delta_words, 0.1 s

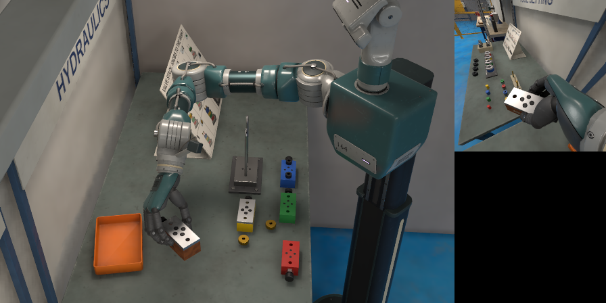R -123 1033 967, 39 82 -42, -73 0 -68, 40, tips 15 19 125, 21 73 125, 4 73 126, -13 72 121, -28 71 109. Base. Camera 1334, -1 64 77, 100 1 0

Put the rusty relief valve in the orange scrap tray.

R up 3 away 1 close 15t504546481i499475493m501485495r500495499l500498500 B500500500
